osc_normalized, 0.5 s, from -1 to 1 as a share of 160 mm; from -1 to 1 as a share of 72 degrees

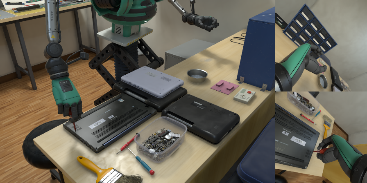R 206 -650 90, -18 -4 -98, 93 -34 -16, 10, tips 16 32 124, 24 58 125, 6 56 125, -10 43 56, -22 42 51. L 363 212 207, 37 -93 -2, -93 -36 -3, 42, tips 15 -18 124, 23 -75 126, 6 -75 125, -10 -40 66, -21 -39 60. Base. Camera 765 -1092 584, -47 72 -51, 84 54 -2

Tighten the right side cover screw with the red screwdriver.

[0.013, -0.001, 0.069, -0.003, -0.001, 0.394, 0.99, 0.000, 0.000, 0.000, 0.000, 0.000, 0.000, 0.000, 0.000, 0.000, 0.000, 0.000, 0.000, 0.000, 0.000, 0.000, 0.000, 0.000, 0.000, 0.000, 0.000, 0.000, 0.12, 0.000, 0.000, 0.000, 0.000, 0.000, 0.000, 0.000, 0.000, 0.000, 0.000, 0.000, 0.000, 0.000, 0.000, 0.000, 0.000, 0.000, 0.000]
